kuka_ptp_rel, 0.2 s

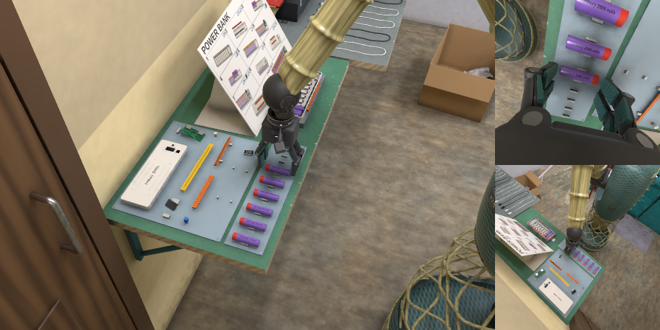R joints 146 5 11 115 -19 -34 -52, 671 -161 27, 0 0 -100, 96 -27 1, 76. Torso joints 519. Camera 650 665 926, 8 -67 -74, -100 -9 -3

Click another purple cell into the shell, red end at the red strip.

PTP_REL {A1 -0.08, A2 0.02, A3 0.00, A4 -0.07, A5 0.00, A6 -0.02, A7 -0.02}
GRIP(56.9)
